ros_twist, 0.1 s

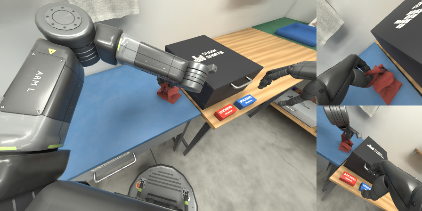R 437 -286 343, 13 11 -98, 77 62 17, 57, tips 15 11 124, 21 83 125, 4 83 125, -13 83 122, -28 85 109. L 527 55 246, 22 16 -96, -77 -57 -27, 2, tips 15 -41 123, 17 -60 126, 4 -56 125, -13 -51 122, -27 -53 109. Base. Head 12 46. Camera 145 15 606, 56 15 -81, 21 -98 -3

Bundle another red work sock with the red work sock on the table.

right_twist: {linear: {x: 0.000, y: 0.000, z: 0.000}, angular: {x: 0.00, y: 0.00, z: 0.00}}
right_gripper: {position: 0.057}
right_thumb: {thumb_x: 0.000, thumb_y: 0.000, thumb_z: 0.000}
right_index: {index_x: 0.000, index_y: 0.000, index_z: 0.000}
right_middle: {middle_x: 0.000, middle_y: 0.000, middle_z: 0.000}
right_ring: {ring_x: 0.000, ring_y: 0.000, ring_z: 0.000}
right_little: {little_x: 0.000, little_y: 0.000, little_z: 0.000}
left_twist: {linear: {x: -0.023, y: -0.045, z: -0.054}, angular: {x: 0.05, y: -0.15, z: 0.05}}
left_gripper: {position: 0.000}
left_thumb: {thumb_x: 0.000, thumb_y: 0.000, thumb_z: 0.000}
left_index: {index_x: 0.000, index_y: 0.000, index_z: 0.000}
left_middle: {middle_x: 0.000, middle_y: 0.000, middle_z: 0.000}
left_ring: {ring_x: 0.000, ring_y: 0.000, ring_z: 0.000}
left_little: {little_x: 0.000, little_y: 0.000, little_z: 0.000}
cmd_vel: {linear: {x: 0.000, y: 0.000}, angular: {z: 0.00}}
head: {pan: 0.00, tilt: 0.00}
